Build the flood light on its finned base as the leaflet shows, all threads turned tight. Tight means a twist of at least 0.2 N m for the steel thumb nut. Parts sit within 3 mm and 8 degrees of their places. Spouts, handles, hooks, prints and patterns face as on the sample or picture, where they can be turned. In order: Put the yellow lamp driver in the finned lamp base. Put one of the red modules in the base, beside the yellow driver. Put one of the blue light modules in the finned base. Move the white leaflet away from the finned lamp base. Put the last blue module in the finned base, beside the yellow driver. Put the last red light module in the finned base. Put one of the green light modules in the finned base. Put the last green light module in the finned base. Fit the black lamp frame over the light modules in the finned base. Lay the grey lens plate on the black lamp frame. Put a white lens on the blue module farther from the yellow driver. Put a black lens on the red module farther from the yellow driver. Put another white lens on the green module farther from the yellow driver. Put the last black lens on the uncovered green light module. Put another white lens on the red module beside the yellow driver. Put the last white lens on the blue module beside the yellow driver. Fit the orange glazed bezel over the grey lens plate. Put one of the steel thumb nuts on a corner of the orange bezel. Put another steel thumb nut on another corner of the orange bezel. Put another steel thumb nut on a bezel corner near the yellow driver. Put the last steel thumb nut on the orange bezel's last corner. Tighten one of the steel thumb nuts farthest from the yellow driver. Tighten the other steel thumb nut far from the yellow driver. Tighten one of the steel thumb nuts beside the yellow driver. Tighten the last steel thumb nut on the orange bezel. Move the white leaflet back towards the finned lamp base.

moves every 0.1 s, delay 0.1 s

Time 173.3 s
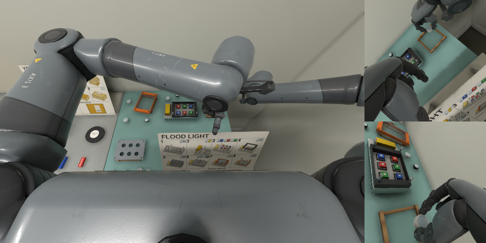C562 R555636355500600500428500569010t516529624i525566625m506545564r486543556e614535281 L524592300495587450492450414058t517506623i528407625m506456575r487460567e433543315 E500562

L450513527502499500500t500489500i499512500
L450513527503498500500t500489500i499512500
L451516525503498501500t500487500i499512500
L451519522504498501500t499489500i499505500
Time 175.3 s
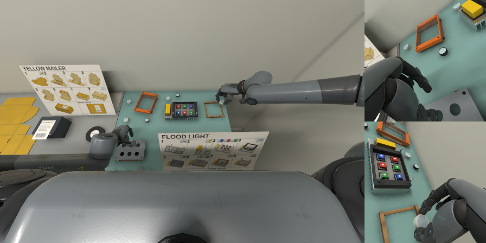C562 R555636355500600500428500569010t516529624i525566625m506545564r486543556e615535281 L429651300500600494520495402017t517477623i526431625m506456575r487459567e371545248 E500562

L492505489503498499500
L498502497
hold
hold
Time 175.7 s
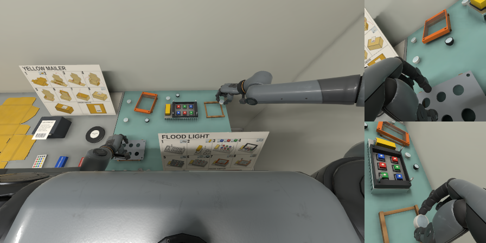C562 R555636355500600500428500569010t516529624i525566625m506545564r486543556e615535281 L425654294501600500523500403017t517477623i526431625m506456575r487459567e370544244 E500562

hold
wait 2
L500500501
hold
hold
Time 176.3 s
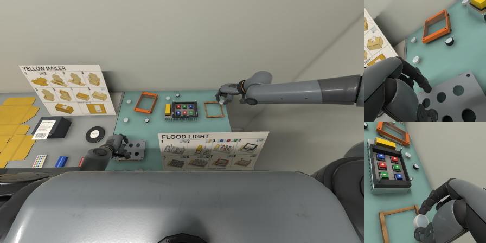C562 R555636355500600500428500569010t516529624i525566625m506545564r486543556e615535281 L425654294501600500523500403017t517477623i526431625m506456575r487459567e370544244 E500562

hold
L502509498500501501500e499508504
L503518497501502501500e500516507
L503521498
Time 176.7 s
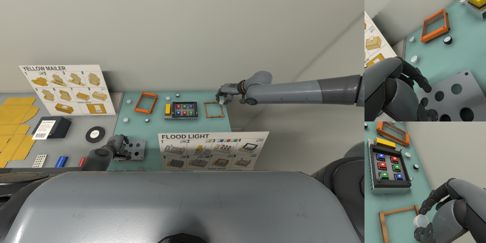C562 R555636355500600500428500569010t516529624i525566624m506545564r486543556e614535281 L425657293500600500522500402017t517477623i526431625m506456575r487459567e370545245 E500562

L502521498500501500500
L501517498
L501511500
L501506500
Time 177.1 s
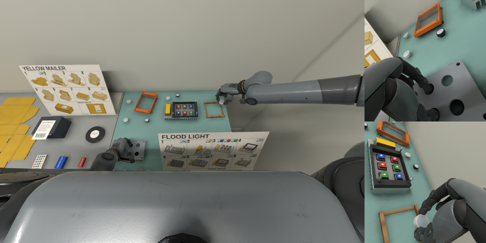C562 R555636355500600500428500569010t516529624i525566625m506545564r486543556e615535281 L426665293500600500521500402017t517477623i526431625m506456575r487459567e371553247 E500562

hold
L500500500
hold
Lt500498500i500503500
L499500500t500495500i500505500
L499501501
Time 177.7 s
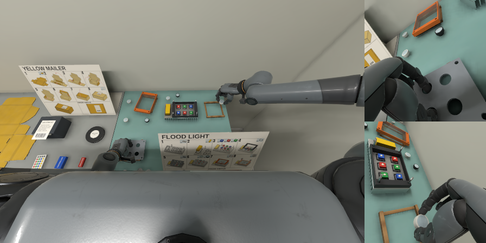C562 R555636355500600500428500569010t516529624i525566625m506545564r486543556e615535281 L426666293500600500521500402017t517477623i526431625m506456575r487459567e371554247 E500562

Lt500496500i500505500
Lt500501500i500505500
Lt500499500i500502500
Lt501495499i500505498m500500497r500500498
Lt501493499r500500497
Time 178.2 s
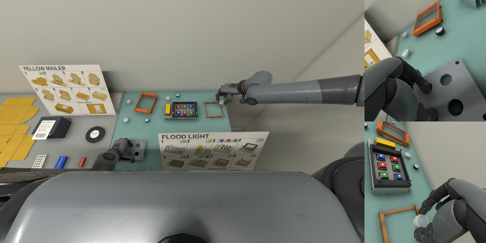C562 R555636355500600500428500569010t516529624i525566625m506545564r486543556e614535281 L426666293500600500521500402012t517474624i525436625m506456575r487459567e371555247 E500562

Lt501491498i500506498m500500497
Lm500500497r500500497
Lt501493499m500500497r500500497
Li500507498m500500497
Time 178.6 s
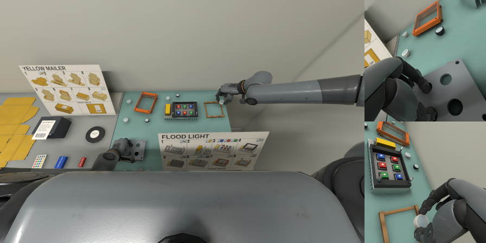C562 R555636355500600500428500569010t516529624i525566625m506545564r486543556e615535281 L426666293500600500521500402010t517472623i525436625m506456571r487459563e371555247 E500562

Lm500500497r500500497
hold
Lm500500497r500499498
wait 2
L500491499
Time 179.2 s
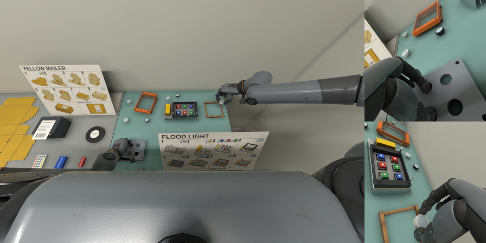C562 R555636355500600500428500569010t516529624i525566624m506545564r486543556e615535281 L426666293500600500521500402010t517472624i525436625m506456566r487459559e371555247 E500562

L502482503
L512477520
L523477538500499500500
L529482549
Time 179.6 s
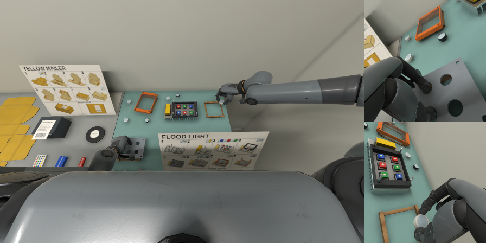C562 R555636356500600500428500569010t516529624i525566625m506545564r486543556e615535282 L428660297500600501521501402010t517472624i525436625m506456566r487458559e371551248 E500562

L531488553e510523534
L531491554e514523539
L532491554e518523540
L533491553501500500500e521522539
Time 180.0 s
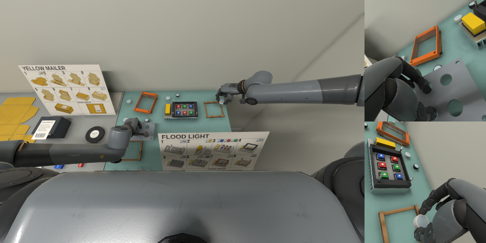C562 R555636355500600500428500569010t516529624i525566625m506545564r486543556e615535281 L441654319500600500522500402010t517472624i525436625m506456566r487458559e375560261 E500562

L534490552e524519539
L537489549e528517539
L542489544e533516539
L549488535501499500500e537516537
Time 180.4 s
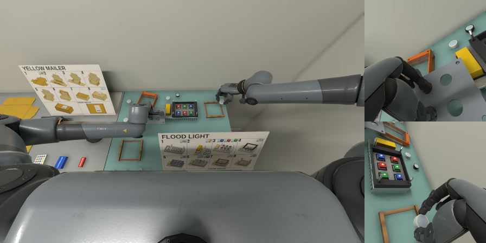C562 R555636355500600500428500569010t516529624i525566625m506545564r486543556e615535281 L456650342500600501522501402010t517472624i525436625m506456566r487458559e385569279 E500562

L555486527e540514535
L558485517501500500500e542512531
L557485510e543510527
L546488505501500500500e536506520
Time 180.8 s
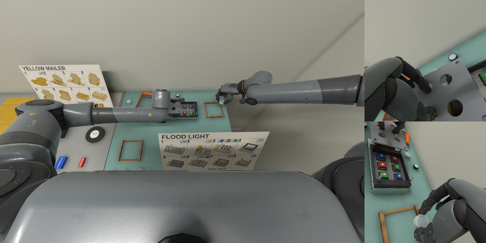C562 R555636355500600500428500569010t516529624i525566625m506545564r486543556e614535281 L479645355500600501523501403010t517472624i525436625m506456566r487458559e403575294 E500562

L531492503
L515496501
L504498500
hold
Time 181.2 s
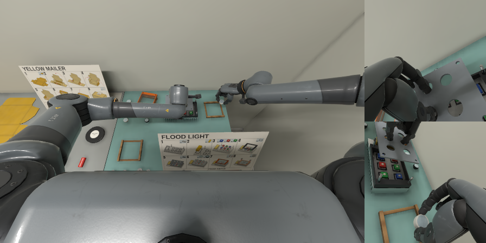C562 R555636355500600500428500569010t516529624i525566625m506545564r486543556e614535281 L494641356500600502523502403010t517472624i525436625m506456566r487458559e414577300 E500562

hold
hold
hold
L507502500
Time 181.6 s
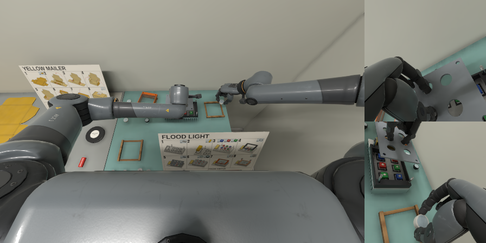C562 R555636355500600500428500569010t516529624i525566624m506545564r486543556e614535281 L494641356500600502523502403010t517472624i525436625m506456566r487458559e415577300 E500562

L515504500499500500500
L518507500
L517510500
L512512499499500501500
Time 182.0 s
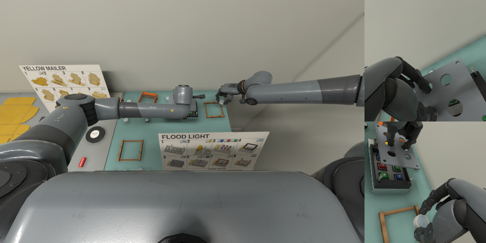C562 R555636355500600500428500569010t516529624i525566625m506545564r486543556e615535281 L499643356500600501523501403010t517472624i525436625m506456566r487458559e420579301 E500562

L506512499
L502510500
L500507500e501500501
hold
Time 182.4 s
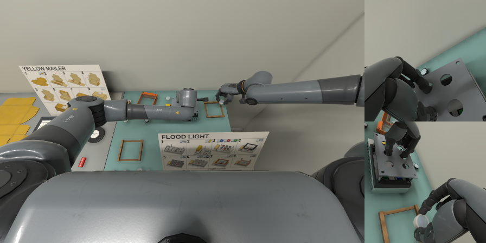C562 R555636355500600500428500569010t516529624i525566624m506545564r486543556e614535281 L502648356499600500523500403010t517472624i525436625m506456566r487458559e424581301 E500562

hold
hold
hold
L499500500
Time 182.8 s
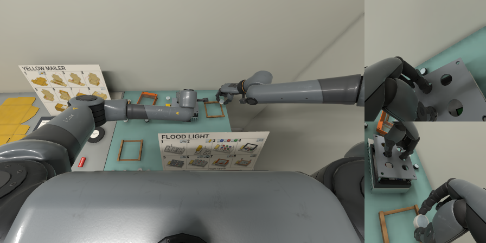C562 R555636355500600500428500569010t516529624i525566625m506545564r486543556e614535281 L502648356499600500523500403010t517472624i525436625m506456566r487458559e424581302 E500562

L499501500501499500500
L499502499
L500504499
L500505500
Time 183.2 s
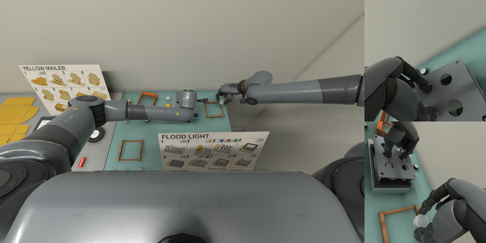C562 R555636355500600500428500569010t516529624i525566625m506545564r486543556e614535281 L502649356499600501523501403010t517472624i525436625m506456566r487458559e424581302 E500562

L500505500
L500504500
L500504500
L500505499
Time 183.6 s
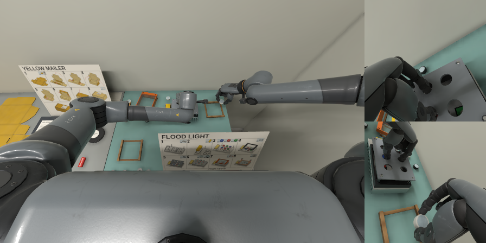C562 R555636355500600500428500569010t516529624i525566625m506545564r486543556e614535281 L502651356499600501523501403010t517472624i525436625m506456566r487458559e424582301 E500562

L500505499
L500505500
Rt502512496i499490497 L499505500
L499505500
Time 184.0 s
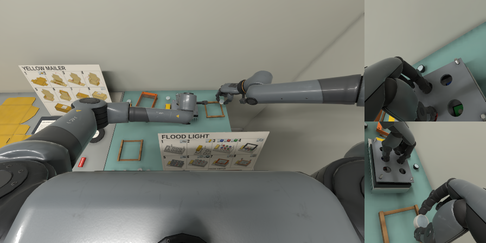C562 R555636355500600500428500569010t516529624i525566624m506545564r486543556e614535281 L502653356499600501523501403010t517472624i525436625m506456566r487458559e425583301 E500562

L500505500
L500505500
L500505500
L500503500
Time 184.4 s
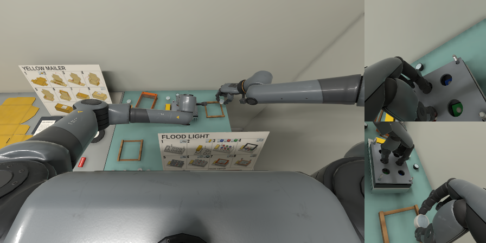C562 R555636355500600500428500569010t516530623i525566625m506545564r486543556e614535281 L502656356499600501523501403010t517472624i525436625m506456566r487458559e426584300 E500562

hold
L500500500
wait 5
L500499500t501496499i499503499r500500499
Lt500499500i500501500r500500499
L500499500t500501500i500499500r500500501
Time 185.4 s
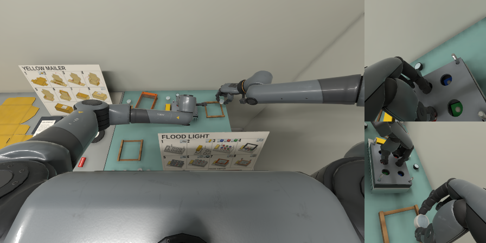C562 R555636355500600500428500569010t516530623i525566625m506545564r486543556e614535281 L502656356499600501523501403010t516472624i525436625m506456566r487458559e426584300 E500562

Rt504511497i499489497 Lt500502500i500499500r500500501
Lt500502500i500498500
Lt500503500i500497500
Lt500503500i500497500
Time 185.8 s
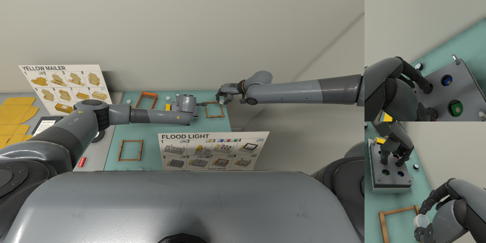C562 R555636355500600500428500569010t517529623i525566625m506545564r486543556e614535281 L502656356499600501523501403013t516475624i525434625m506456566r487458559e426584300 E500562

Lm500500504r500501503
R500499500 L500499500i500498500m500500506r500501505
R500493500 L500492499t501500500m500500506r500501505
R499487501 L498484499500501500500m500500505r500500504
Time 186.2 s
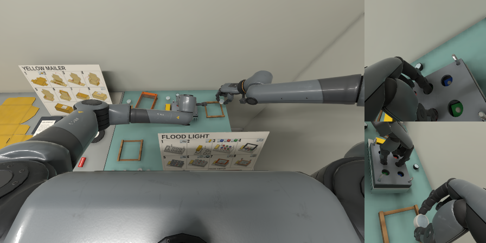C562 R555636355500600500428500569010t517529623i525566625m506545564r486543556e614535281 L502656356499600501523501403017t516477624i526431625m506456570r487459563e426584300 E500562

R490487511500503500500 L483479496500505499500r500500503
R478492523500506500500 L465477491499510500500m500500502
R466503526500508500500 L452482488499513500500e444476485
R458513523500508500500 L446487488499514500500m500500501e442472478
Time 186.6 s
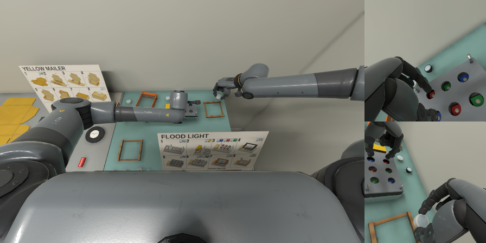C562 R548631362500600500432500574010t517529623i525566625m506545564r486543556e612535284 L492646354499600501513501401017t517477624i526430625m506456574r487460566e414580299 E500562

R454517513501508500500t502511497 L445491487499514500500e445471471
R451515502501509500500 L445492486499515500500e449468466
R450513494501509500500 L446492485499514500500e454465463
R450512490501509501500 L445492485499514500500e461463461
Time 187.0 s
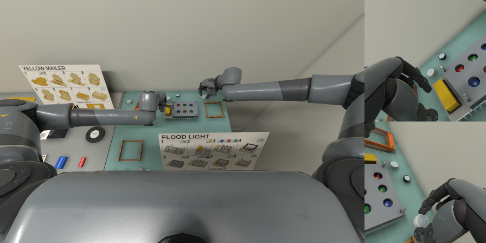C562 R528638366500600499442501581010t517529623i525566625m506545564r486543556e605548293 L468643348500600501491501400017t517477624i526430625m506456575r487460566e391567287 E500562

R459509491501507501500 L445492487499514499500e468461460
R471506494501505500500 L446493488499514499500e475460461
R486503497 L457494490499511500500
R496501499 L471495493500508500500
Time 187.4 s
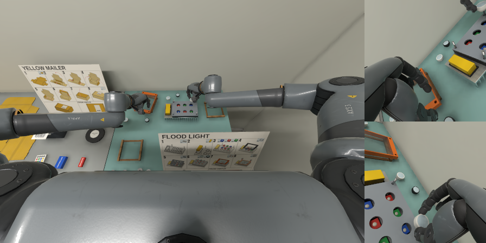C562 R513642363500600499450500587010t517529623i525566625m506545564r486543556e598559298 L445639342500600500471500404017t517477624i526430625m506456575r487460566e377550270 E500562

L485498496
hold
hold
hold
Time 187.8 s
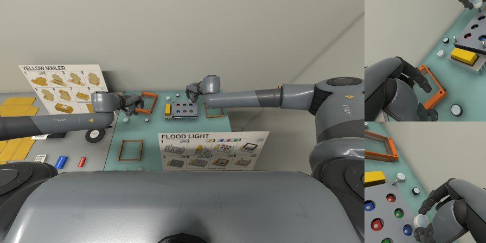C562 R512642363500600500450500587010t517529623i525566625m506545564r486543556e597560299 L439638341501600500466500406017t517477624i526430625m506456575r487460566e374544264 E500562

R501507499
R501514499
R500517499
R500516500
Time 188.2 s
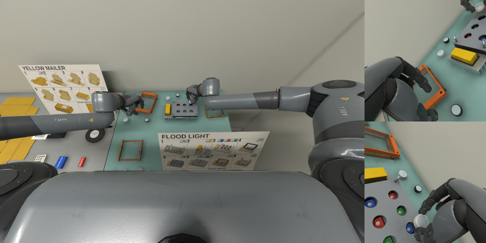C562 R512646363500600500450500586010t517529623i525566625m506545564r486543556e597562298 L439638341501600500466500406017t517477624i526430625m506456575r487460566e374545264 E500562

R500514500499501501500
R500509500
R500504500500500500500
R500501499
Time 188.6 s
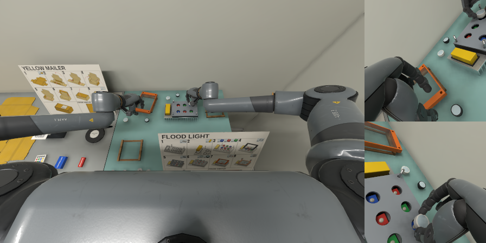C562 R513651363499600499451501587010t517529623i525566625m506545564r486543556e595566298 L439638341501600500466500406017t517477624i526430625m506456575r487460566e374545264 E500562

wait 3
R500500500
R500501500
R500503500
R500504500
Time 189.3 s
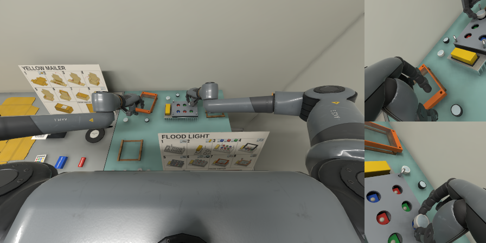C562 R512651363499600499450500587010t517529623i525566625m506545564r486543556e595566298 L439638341501600500466500406017t517477624i526430625m506456575r487460566e374545264 E500562

R500504500
R500504500
R500503500
hold
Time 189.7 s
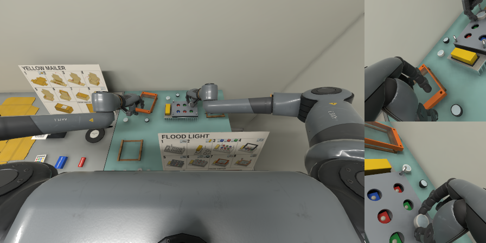C562 R512653363499600499450501587010t517529623i525566625m506545564r486543556e595568298 L439638341501600500466500406017t517477624i526430625m506456575r487460566e374545264 E500562

hold
R501500500t501505499i500494499
Rt500499500i500499500
R500500500i500501500
R500500500t500499500i500502500
Rt500499500i500502500 L500499500
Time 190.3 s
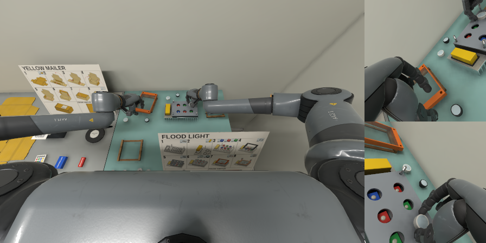C562 R513653363499600499450500587012t516527623i525567625m506545564r486543556e595568298 L439638341501600500466500406017t517477624i526430625m506456575r487460566e374545264 E500562

hold
Ri500501500
R500498500t500498500i500502500 L501501500500501500500t500503500i500498500
R500491500t501494500i501506500m500499504r500499503 L506506500500506500500t500504500i500497500
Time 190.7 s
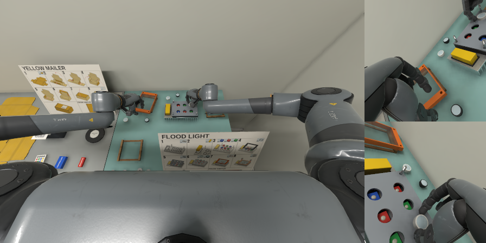C562 R513653363499600499450500587014t516527623i525568625m506545564r486543556e595568298 L439638341501600500466500406017t517477624i526430625m506456575r487460566e374544264 E500562

R504482500i500505500m500500506r500499505 L510514500499511500500i500497500
R524478499500501499500t500495500i500503500m500500506r500499505e519478492 L509523501499517501500
R547478497500502499500t500497500m500500506r500499505e531471482 L506530501500520501500
R560484495500503500500m500499505r500499505e535474473 L503526500501517500500
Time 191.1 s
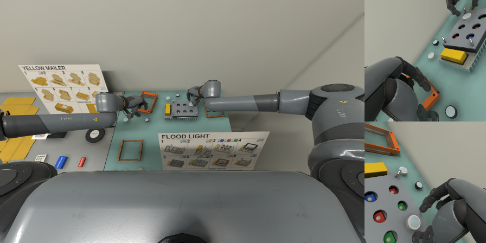C562 R517647362500600499451501587022t517521623i526573625m506545569r487542561e599563296 L443644341500600499451499413022t517480624i526427625m506456575r487460566e376548267 E500562

R564490494500503500500m500499504r500499504e532477470 L502518499500512500500
R564493494500503500500r500499503e527475471 L500509499500506500500
R563494495500503500500
R564494496500503499500m500500501
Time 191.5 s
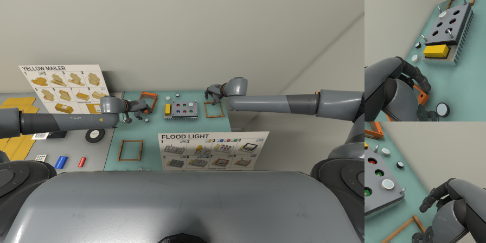C562 R544641360500600500455500589023t517520623i526573625m506544574r487541566e613551284 L443653341500600500435500424022t517481624i526427625m506456575r487460566e377550272 E500562

R561494495500503499500
R549495496
R534497497500501500500
R517499499
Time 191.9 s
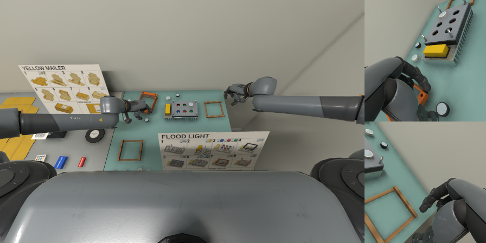C562 R569639359500600500458500591023t517520623i526573625m506544575r487540566e620543272 L443652341500600500436500424022t517481624i526427625m506456575r487460566e377550272 E500562

hold
hold
L500500500
L500501500
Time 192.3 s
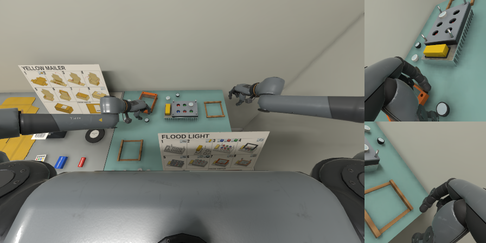C562 R574638358500600501459500591023t517520623i526573625m506544575r487540566e621541271 L443653341500600500436500423022t517481624i526427625m506456575r487460566e377550271 E500562

L500510499
L500519499
L499522499
L499521500
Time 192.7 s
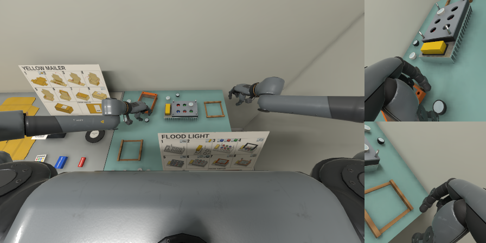C562 R573638358500600501459500591023t517520623i526573625m506544575r487540566e620541271 L443657341500600500436500423022t517481624i526427625m506456575r487460566e378554272 E500562

L500518499
L500513499
L500506500
hold
